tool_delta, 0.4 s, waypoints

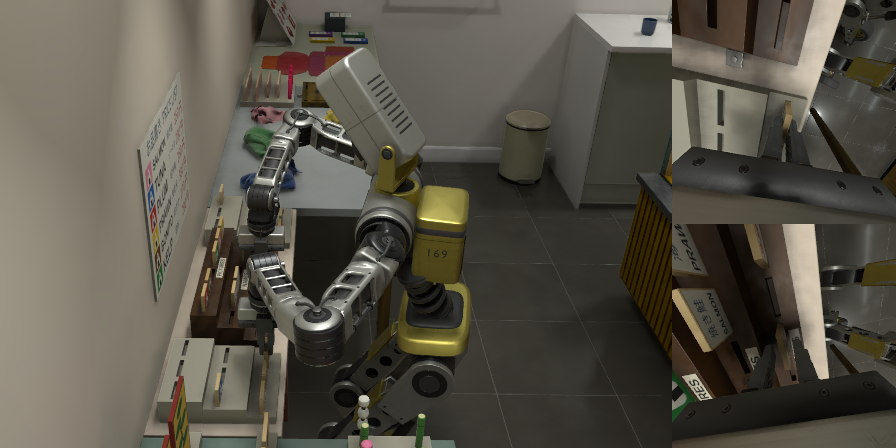R -158 1053 1589, 0 100 0, 100 0 2, 26. L -125 1056 1288, 0 100 0, 100 0 1, 7. Base. Camera 1115, 1 50 87, 100 -3 0

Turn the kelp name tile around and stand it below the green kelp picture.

R524491434500500500500 L526492440500500533493 B500500500
